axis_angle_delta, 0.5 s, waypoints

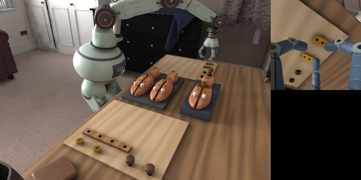R 520 415 49, -1 -1 -100, 100 4 -1, 38, tips 0 -27 133, 24 13 132, -23 14 132. Base. Camera 698 -959 538, -42 76 -49, 88 48 0

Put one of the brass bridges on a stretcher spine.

position: 0.3 0.7 -0.7; rotation: 0.78 -0.23 -0.58 0.9; gripper: 3.8; thumb: 0.0 0.0 0.0; index: 0.0 0.0 0.0; middle: 0.0 0.0 0.0
